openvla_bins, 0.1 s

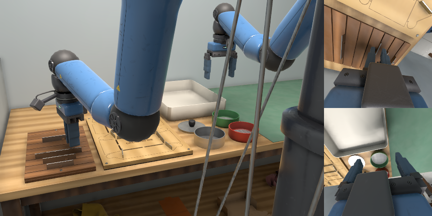R 220 -128 1186, -1 94 35, 95 -10 31, 94. L -258 93 894, 0 94 35, 54 30 -79, 18. Base. Camera 446, 1 -94 -35

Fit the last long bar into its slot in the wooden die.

128 128 128 128 128 128 254 120 130 125 129 138 132 49 128 128 128
